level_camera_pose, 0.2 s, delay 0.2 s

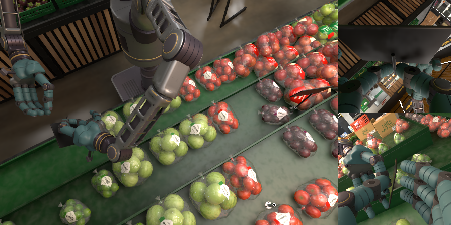R -565 932 436, 47 27 -84, -82 48 -31, 23, tips 0 -27 232, 37 25 234, 0 25 234, -37 25 234. L -465 998 392, -79 37 49, -58 -72 -38, 1, tips 0 16 231, 37 -124 232, 0 -13 234, -37 -124 232. Camera 1397, 0 91 40, 100 0 0
R359733359547527416418548469023t500500500i500500500m500500500r500500500 L384750348421537549442428462001t500500500i500500500m500500500r500500500

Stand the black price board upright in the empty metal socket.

R359733359547527416417548469024i500501500m500501500r500501500 L384750349421537549442428462000t500479490m500533483
